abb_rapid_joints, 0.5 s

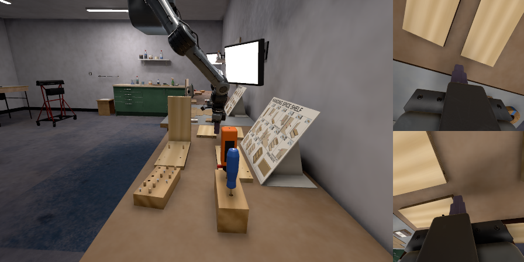R joints 34 26 -78 61 -44 -23 115, 392 -155 912, 0 17 -98, -18 -97 -17, 0. L joints 35 29 -78 72 -46 -27 30, 394 138 951, 4 -19 -98, -99 -15 -1, 0. Torso joints 781. Base. Camera 350 -1232 1227, -7 96 -28, 100 8 2
T_ROB_R: MoveAbsJ [33.7,25.8,-78.1,61.1,-44.0,-23.0,115.5], vmax, fine, tool0;
T_ROB_R: g_MoveTo 0.0;
T_ROB_L: MoveAbsJ [35.1,29.5,-78.1,72.0,-46.1,-27.2,30.0], vmax, fine, tool0;
T_ROB_L: g_MoveTo 0.0;
Set_torso [780.6];
Set_base [0.0,0.0,0.0];

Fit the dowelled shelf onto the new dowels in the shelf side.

T_ROB_R: MoveAbsJ [33.7,25.9,-78.1,61.2,-44.0,-23.1,115.5], vmax, fine, tool0;
T_ROB_L: MoveAbsJ [34.2,24.4,-79.2,60.8,-44.2,-23.5,26.0], vmax, fine, tool0;
Set_base [-0.1,-0.1,0.0];
